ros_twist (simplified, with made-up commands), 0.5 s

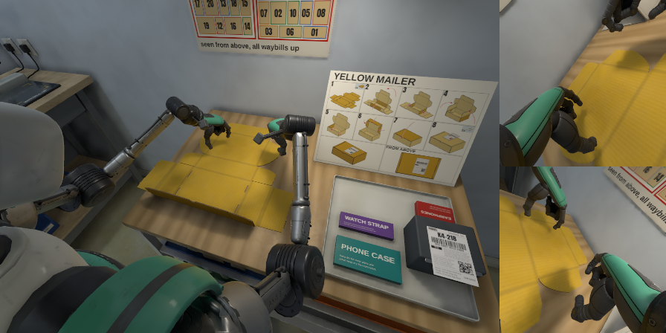R 667 -162 855, 15 7 -99, 78 61 16, 28, tips 16 17 107, 16 77 107, 6 43 74, -10 40 66, -21 39 59. L 670 65 824, 0 0 -100, -90 44 0, 47, tips 15 -4 123, 15 -89 124, 6 -43 75, -10 -40 66, -22 -39 59. Base. Camera 102 -326 1392, 61 30 -73, 35 -93 -9

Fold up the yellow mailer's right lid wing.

right_twist: {linear: {x: 0.091, y: 0.000, z: -0.082}, angular: {x: -0.01, y: 0.01, z: 0.06}}
right_gripper: {position: 0.028}
right_thumb: {thumb_x: 0.000, thumb_y: 0.000, thumb_z: 0.000}
right_index: {index_x: 0.000, index_y: 0.000, index_z: 0.000}
right_middle: {middle_x: 0.000, middle_y: 0.000, middle_z: 0.000}
right_ring: {ring_x: 0.000, ring_y: 0.000, ring_z: 0.000}
right_little: {little_x: 0.000, little_y: 0.000, little_z: 0.000}
left_twist: {linear: {x: 0.001, y: 0.000, z: -0.062}, angular: {x: 0.00, y: 0.00, z: 0.02}}
left_gripper: {position: 0.047}
left_thumb: {thumb_x: 0.000, thumb_y: 0.000, thumb_z: 0.000}
left_index: {index_x: 0.000, index_y: 0.000, index_z: 0.000}
left_middle: {middle_x: 0.000, middle_y: 0.000, middle_z: 0.000}
left_ring: {ring_x: 0.000, ring_y: 0.000, ring_z: 0.000}
left_little: {little_x: 0.000, little_y: 0.000, little_z: 0.000}
cmd_vel: {linear: {x: 0.000, y: 0.000}, angular: {z: 0.000}}
